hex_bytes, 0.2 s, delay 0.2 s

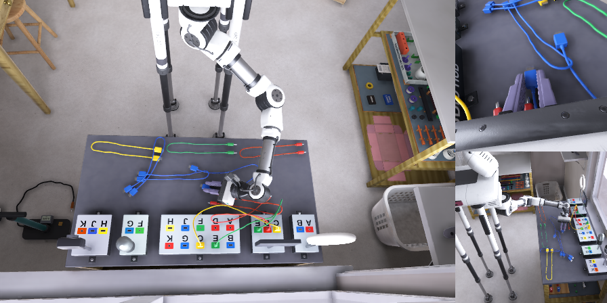R 43 1182 345, -82 53 22, 26 0 96, 19. Base. Camera 1980, 9 92 39, 99 -10 0

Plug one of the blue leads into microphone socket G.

800800800800800800B61800800800
